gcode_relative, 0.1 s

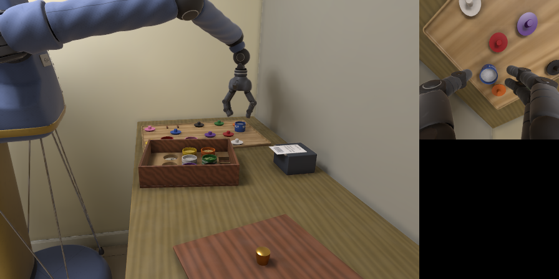R 948 24 106, -1 -1 -100, -71 70 0, 71, tips 0 -48 177, 15 46 178, -15 46 178. Base. Camera 386 -1275 475, 29 90 -34, 95 -30 1

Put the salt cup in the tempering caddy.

G91 G1 X4.7 Y5.5 Z-6.5 A0.0 B0.0 C0.0 S72.1
